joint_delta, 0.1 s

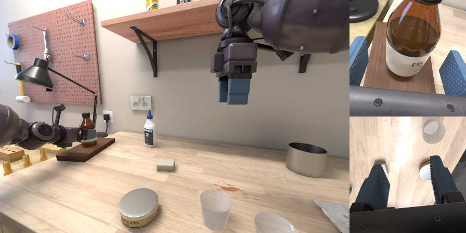R joints 161 46 -83 76 -61 105 141, 719 17 256, -1 -1 -100, -95 -30 2, 54. L joints 48 126 -34 99 156 18 149, 797 598 91, 96 13 -25, 13 -99 0, 94. Torso joints 53. Camera 364 31 276, 93 32 -19, 33 -95 0

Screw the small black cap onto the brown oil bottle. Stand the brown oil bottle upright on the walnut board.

L609562375573447515572500
